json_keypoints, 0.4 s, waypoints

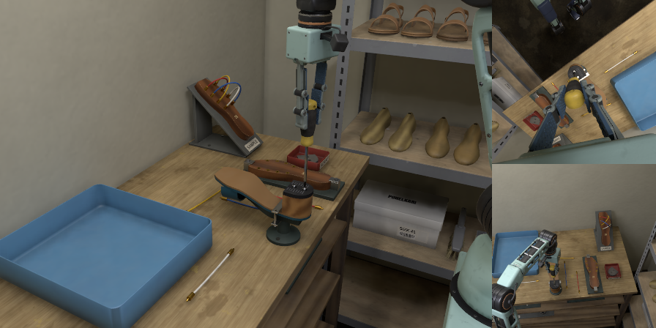R 434 -172 319, 0 0 -100, 34 94 0, 30. Base. Camera 127 677 657, 42 -79 -45, -88 -47 0
{"arm": {"points": [434.1, -171.9, 438.8, 424.9, -195.9, 318.9, 442.3, -148.4, 318.7]}, "base": [0.0, 0.0, 0.000]}

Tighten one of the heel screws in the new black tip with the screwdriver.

{"arm": {"points": [433.8, -169.6, 438.7, 445.6, -186.9, 318.8, 421.6, -153.3, 318.7]}}
